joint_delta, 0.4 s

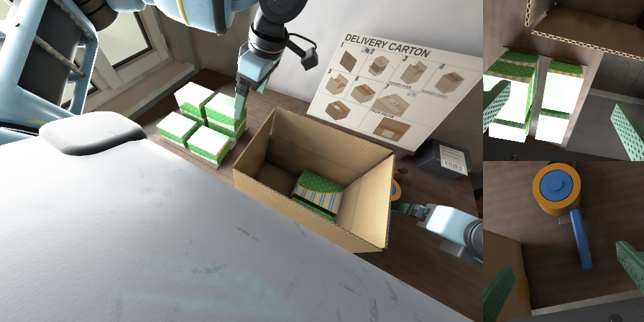R joints 50 49 -25 141 45 -107 53, 423 -270 202, 50 -1 -87, -1 -100 0, 110. L joints 135 36 -102 105 105 -98 -23, 459 194 314, 0 20 -98, -100 -1 0, 110. Torso joints 452. Base. Head 31 57. Camera 146 36 573, 46 28 -84, 51 -86 0

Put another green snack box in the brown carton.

R498500499499498501500500 L445564468415412527355500 T501
